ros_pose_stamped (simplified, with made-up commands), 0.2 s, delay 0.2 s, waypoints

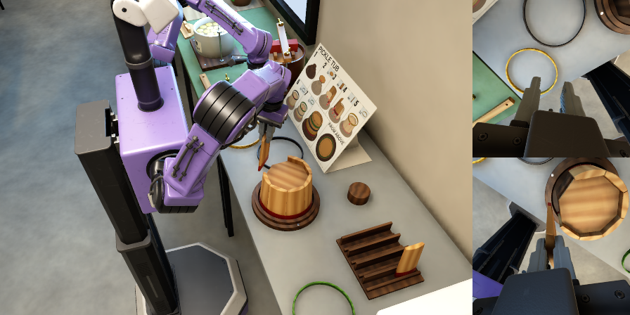R 351 -42 283, -7 5 -100, 74 -67 -9, 12. L 391 178 251, 0 0 -100, -67 -74 0, 30. Base. Camera 101 -835 1084, 13 67 -73, 97 -24 -5
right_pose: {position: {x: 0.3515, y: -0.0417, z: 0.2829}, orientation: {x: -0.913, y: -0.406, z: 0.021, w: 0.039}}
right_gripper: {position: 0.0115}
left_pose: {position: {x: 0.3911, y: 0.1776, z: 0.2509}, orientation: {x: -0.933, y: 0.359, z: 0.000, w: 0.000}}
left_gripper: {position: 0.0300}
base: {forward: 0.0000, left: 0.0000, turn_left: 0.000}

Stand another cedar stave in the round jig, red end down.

right_pose: {position: {x: 0.3530, y: -0.0427, z: 0.2023}, orientation: {x: -0.913, y: -0.405, z: 0.020, w: 0.040}}
right_gripper: {position: 0.0000}
left_pose: {position: {x: 0.3921, y: 0.1773, z: 0.2509}, orientation: {x: -0.933, y: 0.359, z: 0.000, w: 0.000}}
